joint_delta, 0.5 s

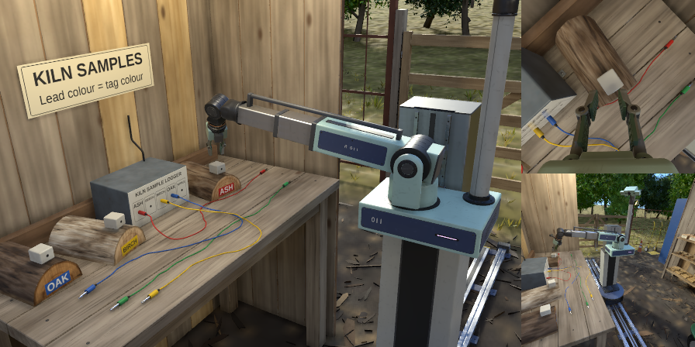R joints 86 98 114 127 -20 -78 46, 33 -774 1054, -31 -36 -88, -76 65 0, 34. Torso joints 671. Base. Camera 1427 409 1680, -76 -53 -37, -56 83 -4

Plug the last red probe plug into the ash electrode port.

R590476506505458486612500
